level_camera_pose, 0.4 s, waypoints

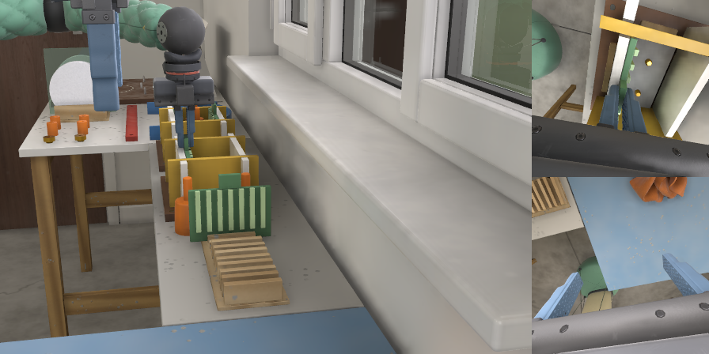R -148 107 615, 0 100 0, 18 0 -98, 110. L -156 323 1236, 0 100 0, 98 0 19, 7. Base. Camera 445, 0 31 95, 100 0 0
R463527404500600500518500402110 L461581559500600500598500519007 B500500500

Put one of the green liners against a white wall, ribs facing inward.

L461581559500600500598500519030
